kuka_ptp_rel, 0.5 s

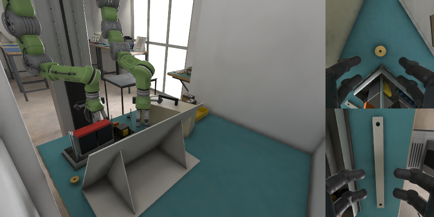R joints -25 -12 11 95 141 115 -18, 359 -70 39, 0 0 -100, -100 -7 0, 42, tips 18 -29 131, 18 29 130, -18 29 131, -18 -29 131. L joints -14 14 28 47 145 109 -63, 548 78 80, -1 0 -100, 74 -67 -1, 63, tips 18 39 146, 18 -40 146, -18 -40 146, -18 40 146. Torso joints 833. Base. Camera 1054 -349 494, -59 67 -45, 72 69 7

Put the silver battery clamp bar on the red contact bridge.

R: GRIP(41.8)
L: PTP_REL {A1 0.04, A2 2.31, A3 -3.76, A4 -2.38, A5 2.44, A6 -5.25, A7 2.39}
L: GRIP(63.5)
